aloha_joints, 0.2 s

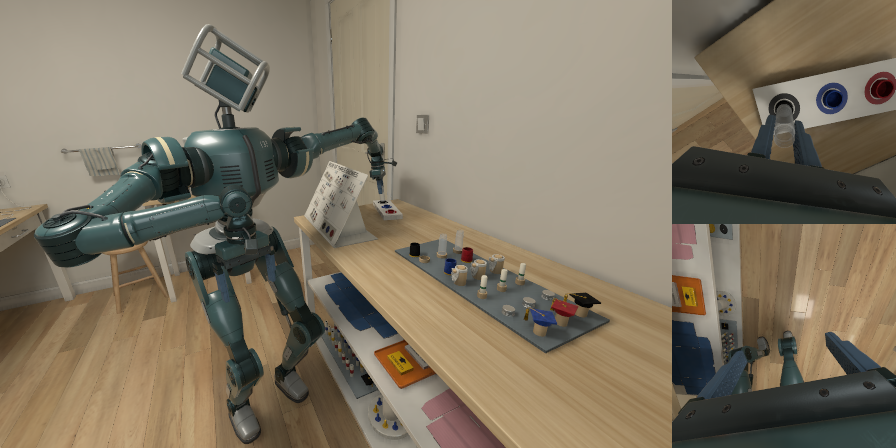R joints 70 48 -75 121 -101 97 -110, 379 -173 108, 0 0 -100, 0 -100 0, 110. L joints 132 71 90 58 -116 -66 -98, 7 786 88, 12 6 -99, 44 -90 0, 25. Torso joints 359. Base. Camera 986 -440 484, -69 63 -34, 69 73 -5
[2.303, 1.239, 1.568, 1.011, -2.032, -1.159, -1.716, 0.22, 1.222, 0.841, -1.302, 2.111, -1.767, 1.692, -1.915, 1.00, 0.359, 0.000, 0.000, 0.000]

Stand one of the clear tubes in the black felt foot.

[2.214, 1.238, 1.665, 0.939, -2.162, -1.160, -1.588, 0.17, 1.222, 0.841, -1.302, 2.111, -1.767, 1.692, -1.914, 1.00, 0.359, 0.000, 0.000, 0.000]
